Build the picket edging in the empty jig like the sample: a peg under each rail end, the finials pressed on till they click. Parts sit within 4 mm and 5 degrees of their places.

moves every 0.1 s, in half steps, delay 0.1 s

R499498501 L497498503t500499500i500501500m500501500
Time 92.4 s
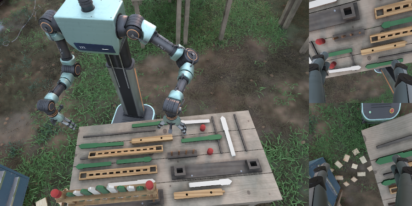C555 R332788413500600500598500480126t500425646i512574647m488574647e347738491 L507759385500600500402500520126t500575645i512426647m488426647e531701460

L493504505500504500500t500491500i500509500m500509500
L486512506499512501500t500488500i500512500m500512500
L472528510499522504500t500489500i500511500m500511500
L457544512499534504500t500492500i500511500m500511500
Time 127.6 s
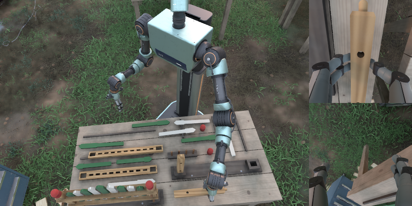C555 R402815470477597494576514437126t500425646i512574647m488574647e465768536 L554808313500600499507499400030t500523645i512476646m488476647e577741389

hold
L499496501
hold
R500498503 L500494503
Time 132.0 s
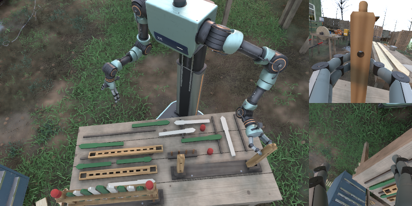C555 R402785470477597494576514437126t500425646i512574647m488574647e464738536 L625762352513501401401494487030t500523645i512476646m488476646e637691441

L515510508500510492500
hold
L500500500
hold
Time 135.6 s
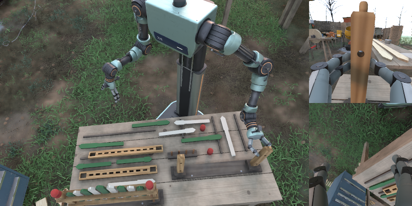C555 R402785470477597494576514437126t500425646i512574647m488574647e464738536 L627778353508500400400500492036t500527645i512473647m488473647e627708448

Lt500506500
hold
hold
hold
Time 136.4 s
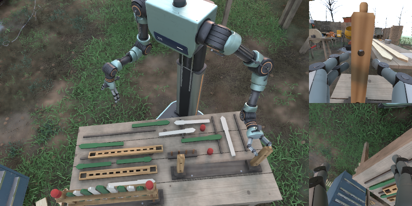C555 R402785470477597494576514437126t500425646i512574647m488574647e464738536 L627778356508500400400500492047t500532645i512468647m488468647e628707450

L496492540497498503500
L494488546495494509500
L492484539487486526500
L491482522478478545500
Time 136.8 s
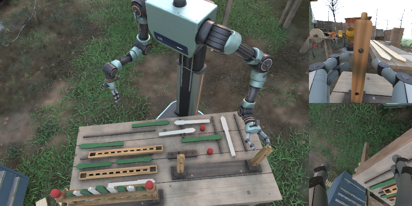C555 R402785470477597494576514437126t500425646i512574647m488574647e464738536 L626776364513497401401491488047t500532645i512468647m488468647e628707455

L490484508469474558500
L492486500466472561500
L494490500466472561500
L493496502468472560500
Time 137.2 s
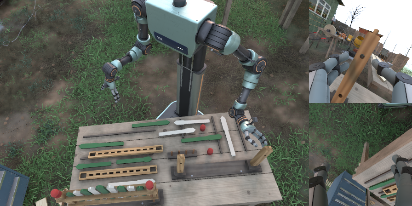C555 R402785470477597494576514437126t500425646i512574647m488574647e464738536 L625774365535486408418447477047t500532645i512468647m488468647e621714457

L493500505466472561500
L492504506465472560500
L490508508463472558500
L488512508463472558500
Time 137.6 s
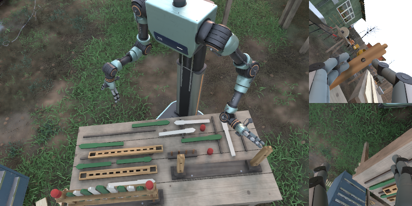C555 R402785470477597494576514437126t500425646i512574647m488574647e464738536 L624775366560485421454413482047t500532645i512468647m488468647e614721455

L483516509462472557500
L479520511462472557500
L475524513460470556500
L471524511462470554500
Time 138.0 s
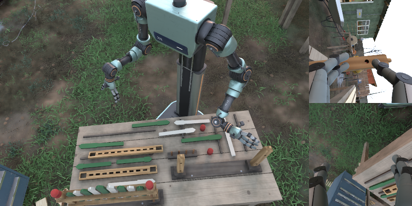C555 R402785470477597494576514437126t500425646i512574647m488574647e464738536 L621779368577493436490400499047t500532645i512468647m488468647e608726454

L465526512460470553500
L461528510459468554500
L457530512460466553500
L450530511460464550500
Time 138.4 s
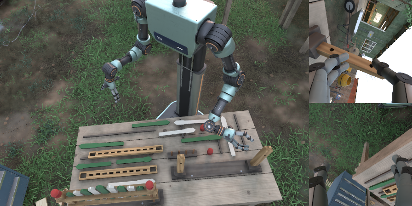C555 R402785470477597494576514437126t500425646i512574647m488574647e464738536 L613786371590513458529410534047t500532645i512468647m488468647e597732449

L442530510460462550500
L437530510461462549500
L430528509460460547500
L425526508460458547500
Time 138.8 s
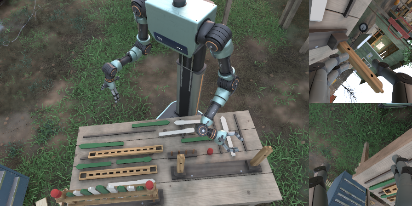C555 R402785470477597494576514437126t500425646i512574647m488574647e464738536 L599793374590535476542438567047t500532645i512468647m488468647e588735444

L420522505463456547500
L415518504465454544500
L408516503465450544500
L402512503465448544500
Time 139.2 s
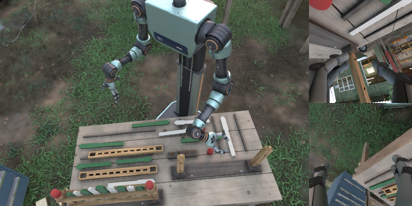C555 R402785470477597494576514437126t500425646i512574647m488574647e464738536 L581798375580560493530472591047t500532645i512468647m488468647e580737439

L400504501470448543500
L394500498472444542500
L389494497474442541500
L389488497477442541500
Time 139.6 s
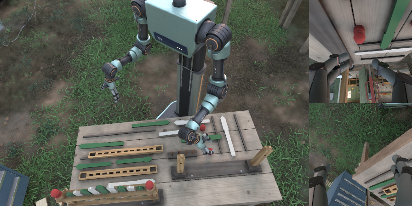C555 R402785470477597494576514437126t500425646i512574647m488574647e464738536 L561799375562578504501494600047t500532645i512468647m488468647e574737434

L391484496479442538500
L401482494485446535500
L412484493489450530500
L430488494491458525500
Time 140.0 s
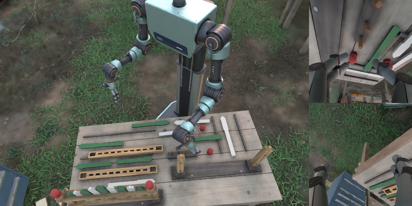C555 R402785470477597494576514437126t500425646i512574647m488574647e464738536 L536796374533593513458502591047t500533645i512468647m488468647e567736428

L452498497495470517500
L472508499496482510500
L487510499497492506500
hold
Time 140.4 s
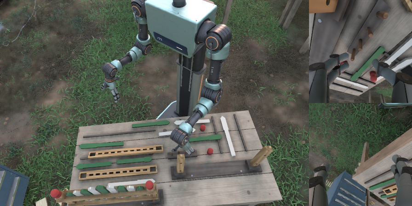C555 R402785470477597494576514437126t500425646i512574647m488574647e464738536 L528797373522596515444500583047t500533645i512468647m488468647e565736426

hold
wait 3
L501500501
hold
L501500501
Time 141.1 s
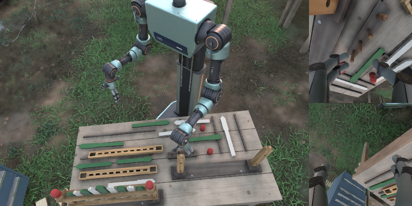C555 R402785470477597494576514437126t500425646i512574647m488574647e464738536 L528798373522596515444500583047t500533645i512468647m488468647e565736426

hold
R501498501
L501500501t500496501i500505500m500506500
L501508501500498500500t500491501i500510500
L500520500501498499500t500496500i500505500
L500534500t500494500i500505500m500506500
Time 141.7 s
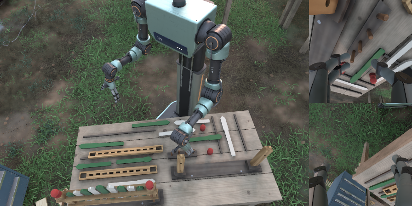C555 R402785470477597494576514437126t500425646i512574647m488574647e465738536 L528799373522596515444500583037t500527646i512474647m488473647e564736426

L500544500t500496499m500504499
L500540503t500489497i500508498m500508498
L500528503t500496499i500503499m500503499
L501514501500500500500t500492498i500506499m500507499
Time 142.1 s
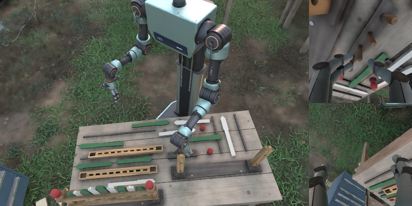C555 R402785470477597494576514437126t500425646i512574647m488574647e465738536 L528807373523596516444500583027t500522645i512478646m488478646e562736426

L503508500t500504502i500498501m500498501
hold
L500500500
hold
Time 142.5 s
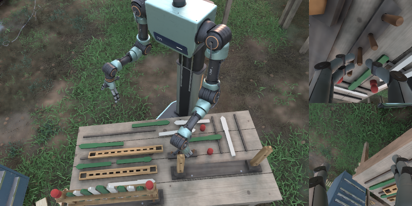C555 R402785470477597494576514437126t500425646i512574647m488574647e465738536 L528809373523596516444500583025t500521645i512479646m488479646e562736425

hold
Lt500494500i500505500m500505500
hold
Lt500494500m500505500
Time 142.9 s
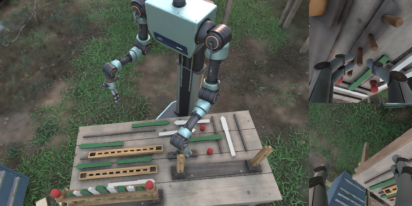C555 R402785470477597494576514437126t500425646i512574647m488574647e465738536 L528809372523596516444500583020t500518646i512481646m488481647e561736425

Lt500494500i500505500m500505500
Lt500494500i500505500m500505500
Lt500494500m500505500
Lt500494500i500505500m500505500
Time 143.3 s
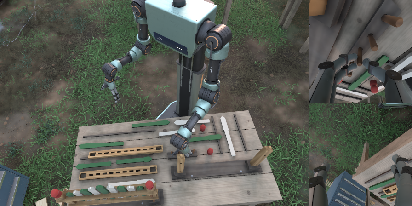C555 R402785470477597494576514437126t500425646i512574647m488574647e465738536 L528809372523596516444500583008t500511646i512487646m488487647e561736425

Lt500494500i500505500m500505500
Lt500497500i500505500m500505500
Lt500497498i500501499m500502499
Lt500494497i500503498m500504498
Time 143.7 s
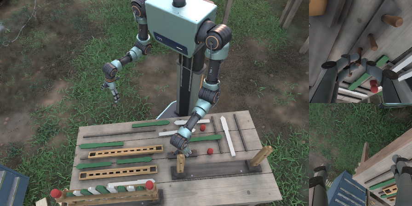C555 R402785470477597494576514437126t500425646i512574647m488574647e465738536 L528809372523596516444500583002t500509646i512489647m488489647e561736425

hold
L501496501t500493497i500504498m500505498
L501492501
L501486501
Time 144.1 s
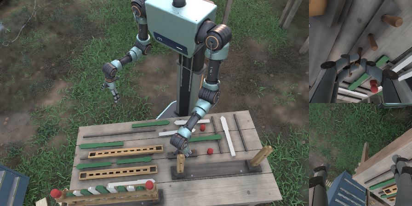C555 R402785470477597494576514437126t500425646i512574647m488574647e465738536 L528809372523596516444500583000t500507645i512489646m488490647e562736425

L501478501
L501470501
L501464501
L502460504
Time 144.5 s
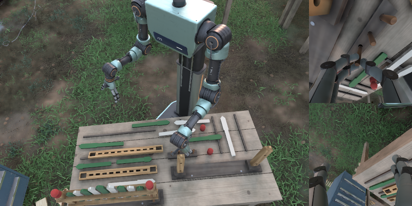C555 R402785470477597494576514437126t500425646i512574647m488574647e465738536 L528803372523596515444500583000t500507645i512489646m488490646e563736426

L502456507501504501500
L504454517503514503500
L512462538505536507500
L527474560505558510500
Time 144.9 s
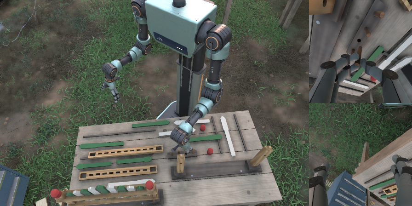C555 R402785470477597494576514437126t500425646i512574647m488574647e465738536 L529795376522596514454497589000t500507645i512489646m488490646e567737429

L544490567506572505500
L560504562506576497500
L572514554507576490500
L581516544506574484500
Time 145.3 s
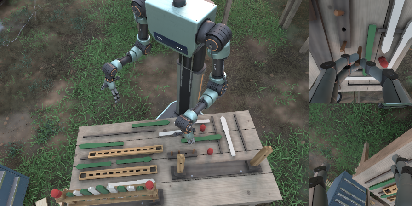C555 R402785470477597494576514437126t500425646i512574647m488574647e465738536 L541795388528596505505493600000t500507645i512489646m488490646e578738444

L592518535507572477500
L596516528507570471500
L602514522510568466500
L603510518511566461500
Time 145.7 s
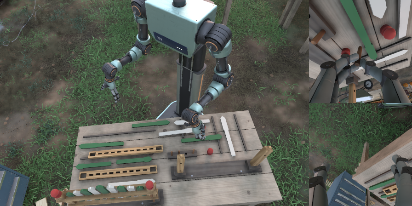C555 R402785470477597494576514437126t500425646i512574647m488574647e464738536 L561798394545589492551482584000t500507645i512489646m488490646e588735457

L603504512512564457500
L598500508515562454500
L596496504516560452500
L589494500517556451500
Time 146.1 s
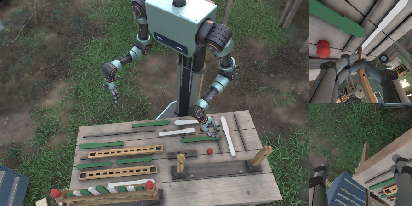C555 R402785470477597494576514437126t500425646i512574647m488574647e464738536 L582798395564573475572454552000t500507645i512489646m488490646e596731465

L586490497519552450500
L580486495520552448500
L575484492521552447500
L568484491521550447500
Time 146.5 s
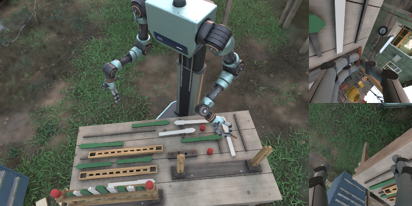C555 R402785470477597494576514437126t500425646i512574647m488574647e464738536 L599795393574551457562424516000t500507645i512489646m488490646e602726469

L560482490523548445500
L552482488523546445500
L546486488523544445500
L542488487524544444500
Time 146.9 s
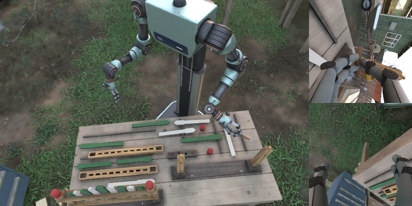C555 R402785470477597494576514437126t500425646i512574647m488574647e464738536 L611792390573530438527405486000t500507645i512489646m488490646e607722472

L535490486523544442500
L529492486523544442500
L526498489523544442500
L524502489525544442500
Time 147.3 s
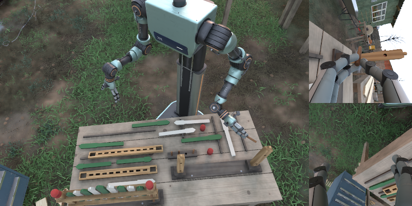C555 R402785470477597494576514437126t500425646i512574647m488574647e464738536 L617790386559514420479407468000t500507645i512489646m488490646e612719472

L518508489525542442500
L517514491523542442500
L517520491523542442500
L517526491525542442500
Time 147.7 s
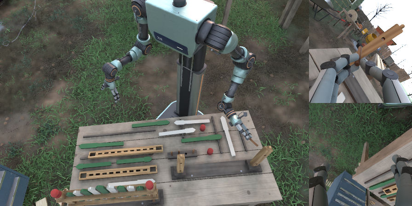C555 R402785470477597494576514437126t500425646i512574647m488574647e464738536 L620792384540508409439428467000t500507645i512489646m488490646e614717470

L517534491524540444500
L519540491522538449500
L519540485519530461500
L517536481515522468500
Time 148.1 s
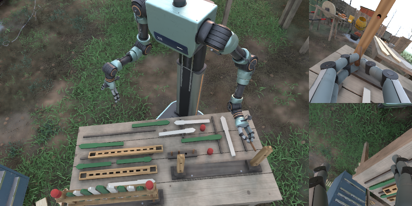C555 R402785470477597494576514437126t500425646i512574647m488574647e464738536 L624801381515514402408466481000t500507645i512489646m488490646e616718464

L510528480509512481500
L505516486504504493500
L502506491
hold
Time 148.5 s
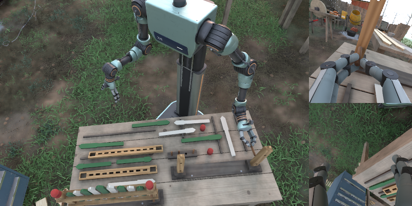C555 R402785470477597494576514437126t500425646i512574647m488574647e464738536 L625805378510517402404475486000t500507645i512489646m488490646e614720460

L500498500500500500500
hold
L500500500
L497506497504502498500
L495508493507504498500
L497506489506504500500
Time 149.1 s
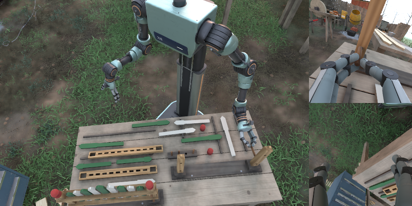C555 R402785470477597494576514437126t500425646i512574647m488574647e464738536 L625806377510519402404476486000t500507645i512489646m488490646e614720460

L499502486
L501500484
L499498486
L501498487
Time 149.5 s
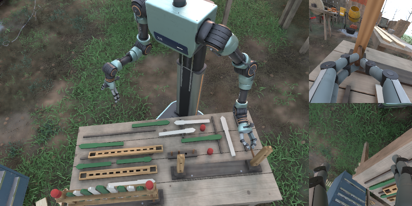C555 R402785470477597494576514437126t500425646i512574647m488574647e464738536 L625807374508520402404476487000t500507645i512489646m488490646e614721458

L499498489
L501500493
hold
hold
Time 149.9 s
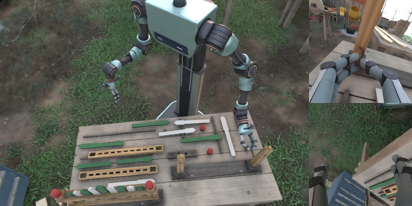C555 R402785470477597494576514437126t500425646i512574647m488574647e464738536 L625807372508520402404476487000t500507645i512489646m488490646e614721456

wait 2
L499498501
hold
L499498501
hold
L499498501
hold
L500498500
L501498493
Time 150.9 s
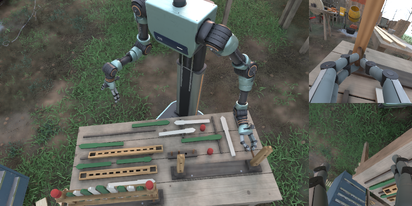C555 R402785470477597494576514437126t500425646i512574647m488574647e464738536 L624807372508520402404476487000t500507645i512489646m488490646e614721457

L503496481501500501500
L504496466
L504498457
L502500462
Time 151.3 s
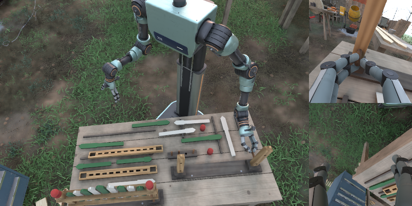C555 R402785470477597494576514437126t500425646i512574647m488574647e464738536 L625807367508521403404476487000t500507645i512489646m488490646e614721453

L501498469
L500498482
L500498492
L501498499
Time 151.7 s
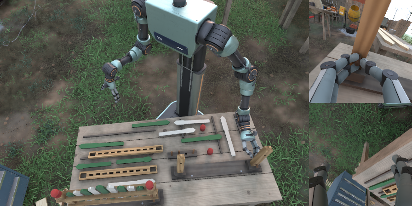C555 R402785470477597494576514437126t500425646i512574647m488574647e464738536 L625807361508521403404476487000t500507645i512489646m488490646e613722450

L500498500
hold
hold
Lt500495498i500504499m500503499
Lt500501499i500500499m500499499
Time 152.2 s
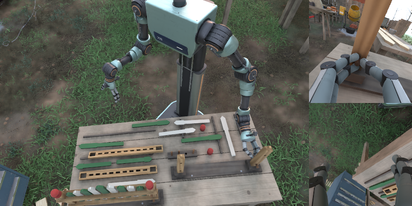C555 R402785470477597494576514437126t500425646i512574647m488574647e464738536 L625807361508521403404476487000t500507645i512489646m488490646e613722449

Lt500510500i500494500m500492500
Lt500516500i500490500m500488500
Li500490501m500488501
hold
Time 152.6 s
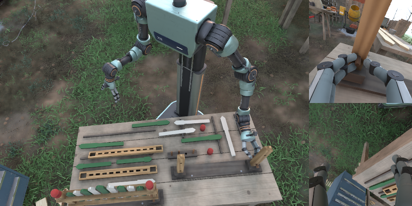C555 R402785470477597494576514437126t500425646i512574647m488574647e464738536 L625807361508521403404476487022t500520645i512481646m488480646e613722449

Lm500497500
Li500499500
L500498503
L500498508
L498498517
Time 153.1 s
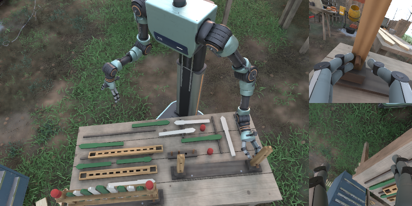C555 R402785470477597494576514437126t500425646i512574647m488574647e464738536 L625807361508521403404476487028t500523645i512478647m488478647e613722450

L499498528
L493498537499498501500
L482492541491492513500
L471484538483486528500
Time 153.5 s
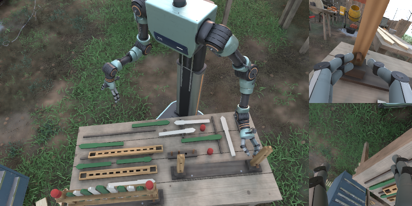C555 R402785470477597494576514437126t500425646i512574647m488574647e464738536 L624807367509520403404474486028t500523645i512478647m488478647e613722455

L460476523477476544500
L455468508469470555500
L457466496465468560500
L462468495463466561500
